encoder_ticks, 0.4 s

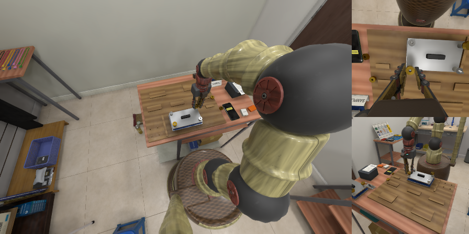R joints 6 -11 31 112 0 48 165, 437 -42 104, 0 0 -100, -15 99 0, 25. Torso joints 102. Camera 38 178 755, 46 -10 -88, -21 -98 0
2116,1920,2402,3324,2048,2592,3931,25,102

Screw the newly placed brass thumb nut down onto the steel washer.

2116,1921,2401,3324,2047,2592,3945,40,102
